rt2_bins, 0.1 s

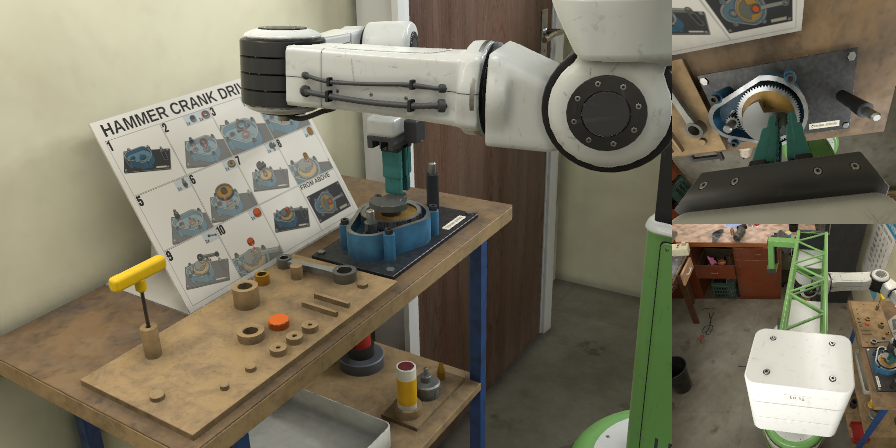R 85 -463 954, 0 0 -100, -99 -14 0, 13. Base. Camera 983 283 1376, -65 -65 -38, -68 73 -7

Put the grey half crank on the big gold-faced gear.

0 128 128 128 128 128 128 189 128 128 128
